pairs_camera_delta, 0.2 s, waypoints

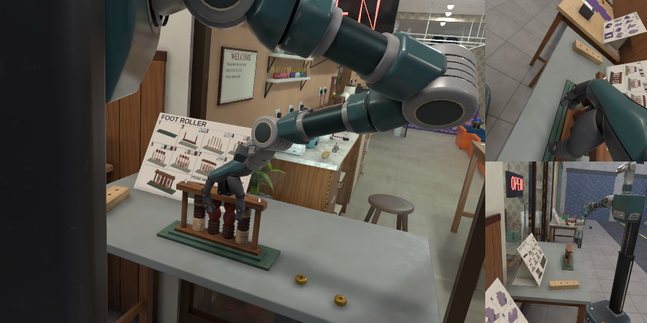R -46 114 846, -6 96 27, -87 -19 46, 60, tips 15 5 124, 24 77 125, 6 81 125, -10 40 66, -21 39 60. Base. Camera 504, 9 -96 -28

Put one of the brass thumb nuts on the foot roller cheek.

position x=+28 y=+25 z=-14 rotation rx=-1.4 ry=+12.7 rz=+4.1 grip=-15 thumb thumb_x=+0 thumb_y=+12 thumb_z=+0 index index_x=+0 index_y=-3 index_z=+0 middle middle_x=+0 middle_y=-4 middle_z=+0 ring ring_x=+0 ring_y=+0 ring_z=+0 little little_x=+0 little_y=+0 little_z=+0 | base forward=+0 left=+0 turn_left=+0.0
